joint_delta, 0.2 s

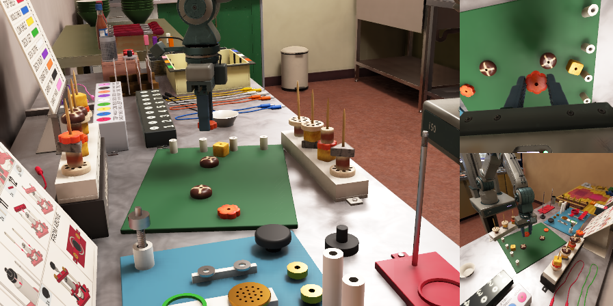R joints -6 44 -16 82 14 55 -2, 655 -38 114, 1 1 -100, -20 -98 -1, 34. Torso joints 489. Base. Camera 690 975 422, -7 -93 -35, -99 10 -5

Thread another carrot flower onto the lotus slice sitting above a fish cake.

R519430506594477477427499
